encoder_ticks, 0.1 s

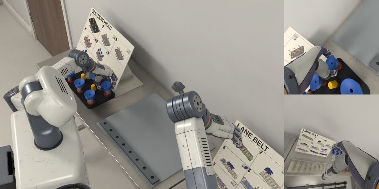R joints 100 34 -58 110 -106 112 -114, 499 -117 519, 0 0 -100, 100 0 0, 96, tips 15 -12 123, 21 106 124, 4 106 125, -13 107 122, -28 104 102. L joints -38 46 50 93 75 -61 -31, 315 644 106, 0 0 -100, -100 -5 0, 40, tips 15 -20 124, 24 -74 125, 6 -75 125, -10 -41 57, -21 -41 52. Torso joints 840. Base. Camera 122 -775 1445, 18 69 -70, 96 -28 -3
3191,2429,1391,3294,838,3324,756,96,15,-12,123,21,106,124,4,106,125,-13,107,122,-28,104,102,1612,2573,2618,3106,2905,1352,1694,40,15,-20,124,24,-74,125,6,-75,125,-10,-41,57,-21,-41,52,840,0,0,2048

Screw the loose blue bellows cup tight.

3191,2431,1392,3296,839,3325,756,96,15,-12,123,21,106,124,4,106,125,-13,107,122,-28,104,102,1616,2591,2617,3068,2982,1323,1566,26,15,-19,124,24,-75,125,6,-76,125,-10,-40,57,-21,-41,53,840,0,0,2048
